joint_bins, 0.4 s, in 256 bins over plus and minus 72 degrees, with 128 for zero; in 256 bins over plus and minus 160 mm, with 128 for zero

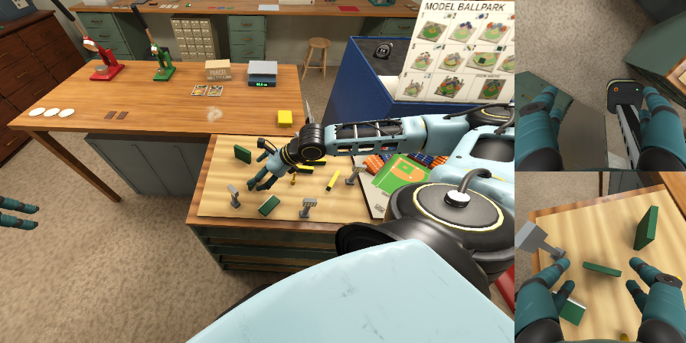R joints 69 89 -94 131 68 -37 98, 426 -244 82, 45 37 -81, 64 -77 1, 80, tips 18 -49 132, 19 48 132, -19 47 132, -19 -47 132. L joints 72 58 -50 101 -95 115 -51, 466 307 248, 0 0 -100, 0 -100 0, 112, tips 19 66 131, 19 -66 131, -19 -66 131, -19 66 131. Torso joints 688. Base. Head -32 53. Camera 115 -40 580, 51 -32 -80, -53 -85 0

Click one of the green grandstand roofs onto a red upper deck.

143 102 125 91 177 87 33 199 128 127 127 128 129 127 128 129 128 128 127 128 128 128 128 128 128 128 128 255 128 128 128 128 128 128 128 128 128 128 128 128 128 128 128 128 128 128
